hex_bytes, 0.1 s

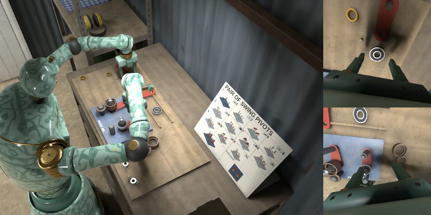R -127 1079 896, 0 100 0, 73 0 -68, 78. L -199 1164 1278, 0 100 0, 88 0 47, 70. Base. Camera 1233, -1 75 66, 100 1 0

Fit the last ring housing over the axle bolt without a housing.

7EC91688180C7F679C4AE8008008008008008005C2800800800
